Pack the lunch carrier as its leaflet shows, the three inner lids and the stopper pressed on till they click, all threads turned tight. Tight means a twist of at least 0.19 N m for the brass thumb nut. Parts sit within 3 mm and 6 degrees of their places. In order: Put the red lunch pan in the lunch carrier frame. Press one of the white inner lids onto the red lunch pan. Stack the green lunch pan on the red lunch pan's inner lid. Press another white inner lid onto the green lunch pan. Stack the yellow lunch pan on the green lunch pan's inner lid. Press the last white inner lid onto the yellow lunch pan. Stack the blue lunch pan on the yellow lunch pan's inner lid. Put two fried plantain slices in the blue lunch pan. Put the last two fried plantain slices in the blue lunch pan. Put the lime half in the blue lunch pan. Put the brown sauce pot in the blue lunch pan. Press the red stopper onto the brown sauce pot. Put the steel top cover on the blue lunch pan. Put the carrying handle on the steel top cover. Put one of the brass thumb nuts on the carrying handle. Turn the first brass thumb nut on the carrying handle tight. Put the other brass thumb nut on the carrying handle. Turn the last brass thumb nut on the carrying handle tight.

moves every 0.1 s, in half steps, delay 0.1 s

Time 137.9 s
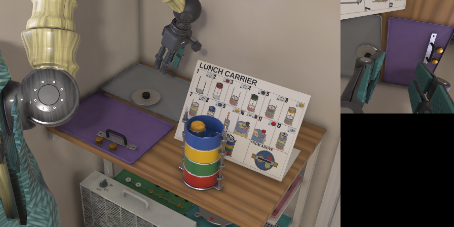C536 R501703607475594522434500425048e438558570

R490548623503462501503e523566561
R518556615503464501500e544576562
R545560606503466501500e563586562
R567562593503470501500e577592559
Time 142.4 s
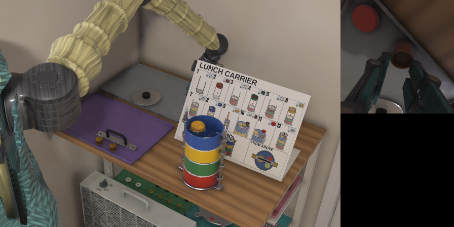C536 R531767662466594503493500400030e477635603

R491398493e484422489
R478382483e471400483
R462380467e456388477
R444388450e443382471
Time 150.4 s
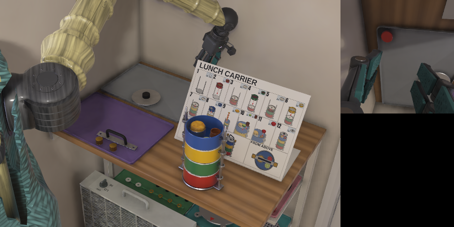C536 R543741667476594524427498432056e461622605

R527580519e542568500
R514558508503504498500e532544499
R504530500e512522500
R501510497502502499500e504508500
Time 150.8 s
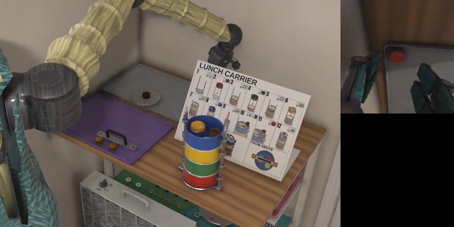C536 R549756671477594525425499434056e471638606

Re504502500
hold
hold
hold
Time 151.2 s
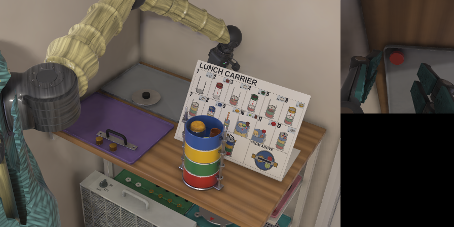C536 R549757670478594526424500435056e471639605

hold
R500498500
hold
hold
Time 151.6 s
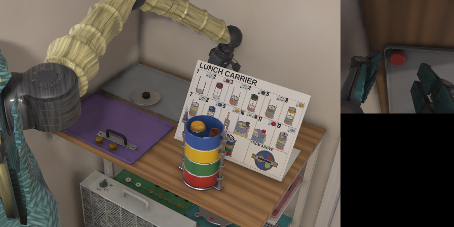C536 R549757670478594526424500435056e471639605

hold
R487506510500500500495
R474514523500500500487
R465524535
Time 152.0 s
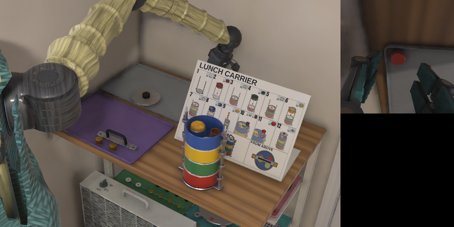C536 R547759673478594526424500435043e470641606

R464530538
R474536527
R487538513
R495536503
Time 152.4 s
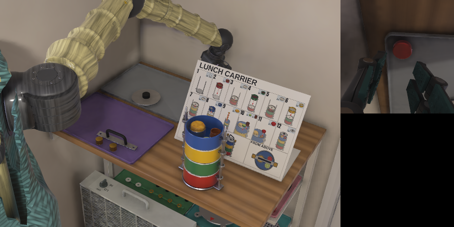C536 R542767679478594525424500435043e469649607

R497530499
R497516499
R499504498
hold
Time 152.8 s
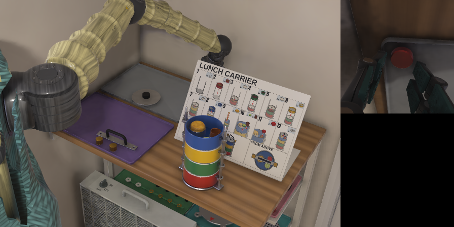C536 R541771679478594526424500435043e469652607

hold
R499498498500500500460
R497498499500500500460
R497498499500500500460
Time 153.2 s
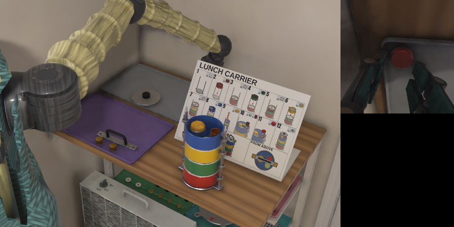C536 R541771679478594526424500435031e469652607

R497498499500500500490
R500498500500500500490
R500498500500500500490
hold
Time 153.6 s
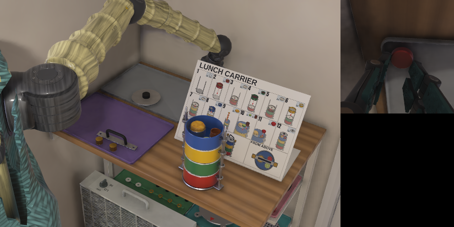C536 R541771679478594526424500435030e469652607

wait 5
R496498498
hold
hold
hold
R500476500
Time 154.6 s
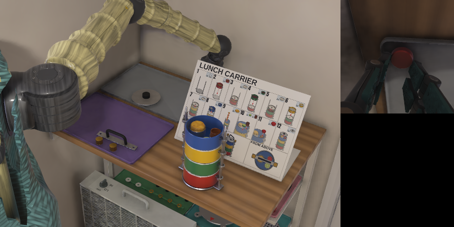C536 R541771679478594526424500435030e469652607

R499452498
R491422493500498500500
R481402484500496500500
R463390469500494500500e454396497
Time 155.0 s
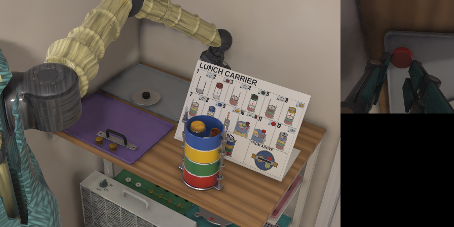C536 R541762678478594526425500434030e467644607

R443394452497492499500e439384492
R432402438497488499500e430388488
R429412428498486501500
R427422420498484501500
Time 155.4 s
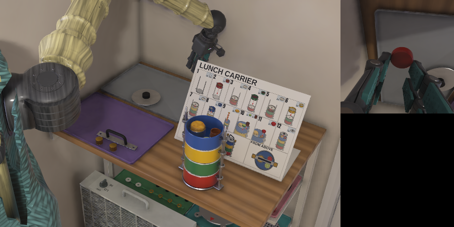C536 R530740669477594525428501430030e454620606

R428428415497484499500
R428434408496482500500
R431440401497480502500
R442444395498480501500
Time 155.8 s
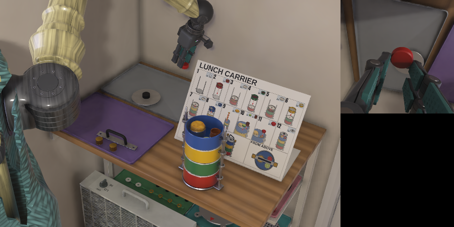C536 R515724651474594522437501422030e439600600

R450446390498480501500e460424456
R460452382497478502500e471428455
R469456379496476500500e480436456
R484460377497476499500e491442458
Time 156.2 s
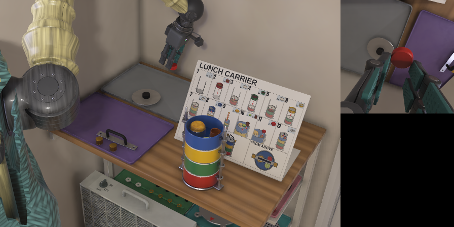C536 R504713628471594519449501414030e430583590

R498464373498476501500
R516472371498476501500
R529478373497476502500
R543484377496478500500
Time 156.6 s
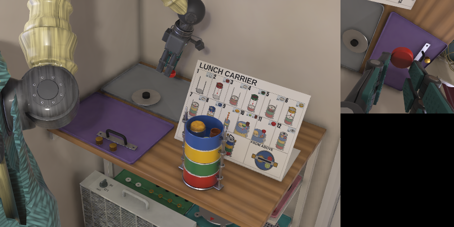C536 R503705601469594513465502406030e431571582

R554488379497478499500e564478478
R566496384497478499500e581484479
R575504388497480499500
R581514393497482499500
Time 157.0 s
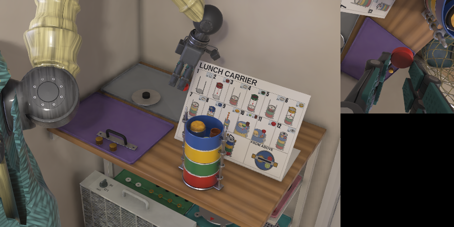C536 R513702575467594507480501402030e444565576

R581522402499482498500
R577534414499484498500e603520489
R566544430499488498500e595526492
R543546455499492498500e572528499
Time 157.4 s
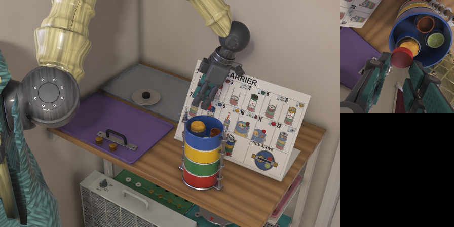C536 R530707555466594503493501400030e466567573

R520540479e543524502
R506522494e518514503
Re505506501
hold
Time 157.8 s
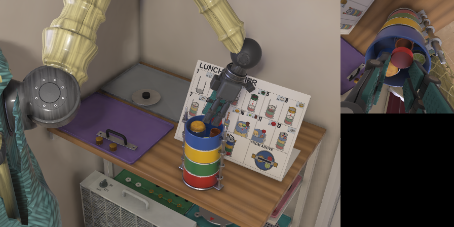C536 R536715549466594502496500400030e477572573

hold
R499516498
R497532499
R496532498
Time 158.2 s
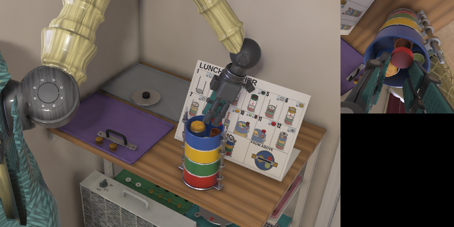C536 R536716548466594502496500400030e478573573

R496522498
R496514498
R497512499
hold
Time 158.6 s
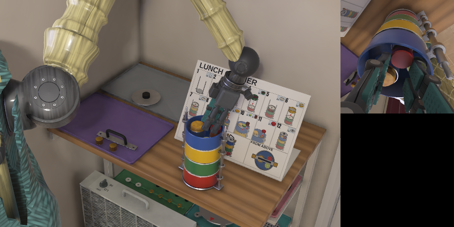C536 R536722548466594501496500400030e481575574

hold
hold
hold
R497504499
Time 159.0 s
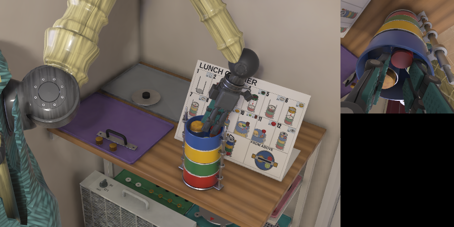C536 R536723548466594502496500400030e482576574

R499510498e511504498
R499514498e513506499
R497518499e513508499
R497518499
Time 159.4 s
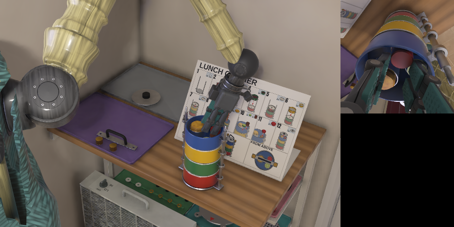C536 R536723548467594502496501400030e482576574

R497514499
R497502499
R497490499
R497488499
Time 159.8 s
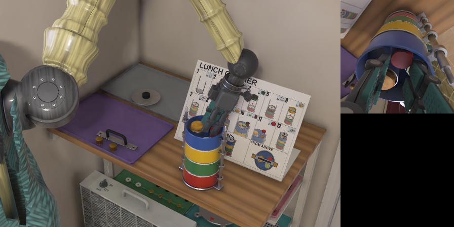C536 R536723548467594502496500400030e482576574

hold
hold
hold
hold
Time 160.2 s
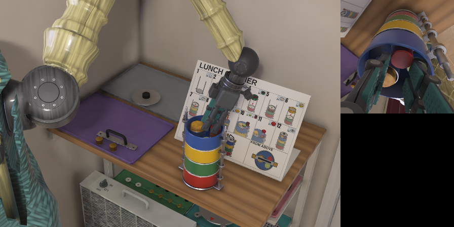C536 R536722548467594502496501400030e481575574

R499504498
R497510499498500501510
R497508499498500501505
hold
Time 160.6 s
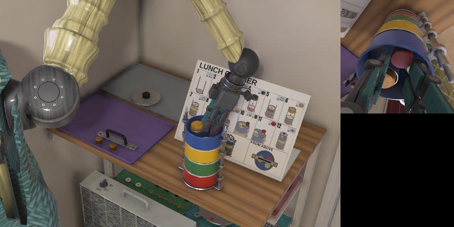C536 R536723548466594501496500400037e482576574

hold
hold
hold
R499476498
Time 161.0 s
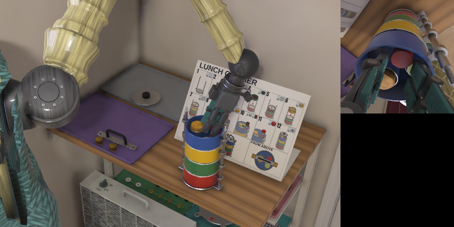C536 R536723548466594501496500400035e482576575

R498454501502498499500
R489446516501496497500e456470493
R479454536501492497500
R468472571500484496500
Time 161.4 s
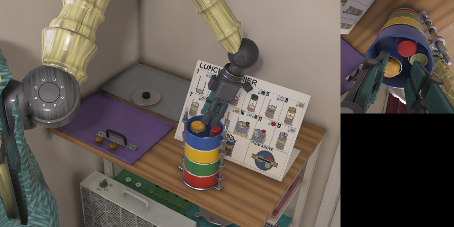C536 R534714550467594501498500400035e476572574

R459494599499476491503
R451514616499472491500e416510534
R446524621501470490505e425516531
R448528620504470491500e430522531
